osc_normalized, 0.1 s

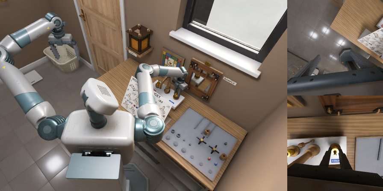R 636 -482 117, 1 -1 -100, -80 -60 0, 30. L 606 323 514, 0 0 -100, 0 -100 0, 128. Base. Camera -328 -185 1279, 63 -1 -78, 2 -100 2

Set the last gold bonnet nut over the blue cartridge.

[0.003, 0.000, -0.001, 0.000, 0.000, 0.090, 0.37, 0.000, 0.000, 0.000, 0.000, 0.000, 0.000, -1.00, 0.000, 0.000, 0.000]
